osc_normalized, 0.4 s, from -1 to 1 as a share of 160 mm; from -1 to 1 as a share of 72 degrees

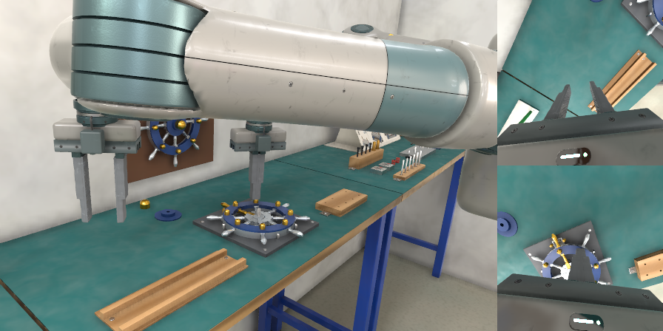R 568 119 833, 0 0 -100, -47 -88 -1, 0. L 574 513 893, 1 0 -100, -67 -74 0, 48. Base. Camera -37 809 1186, 65 -71 -29, -73 -68 4

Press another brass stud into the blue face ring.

[-0.064, -0.034, 0.127, 0.000, 0.000, 0.000, 1.00, 0.007, 0.001, -0.006, 0.000, 0.000, 0.000, 0.25, 0.000, 0.000, 0.000]
